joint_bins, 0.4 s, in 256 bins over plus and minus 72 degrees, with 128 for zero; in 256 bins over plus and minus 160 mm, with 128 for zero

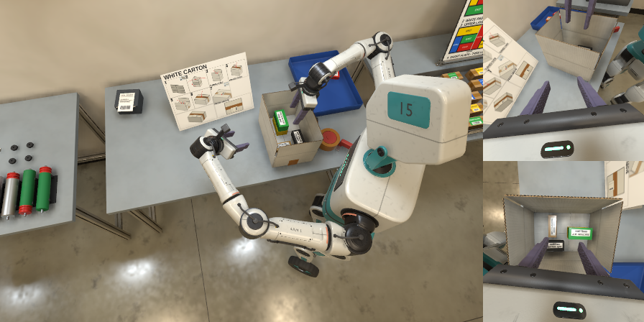R joints 119 58 -102 122 -76 85 31, 402 -216 235, 15 7 -99, 53 -85 2, 76. L joints 95 23 -90 55 -44 82 -75, 556 25 255, -19 -68 -71, -96 27 0, 70. Torso joints 399. Base. Camera 297 530 1264, 18 -38 -91, -89 -46 1

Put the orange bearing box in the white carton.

139 148 126 114 126 144 111 152 128 128 128 128 128 128 128 140 129 128 128 128
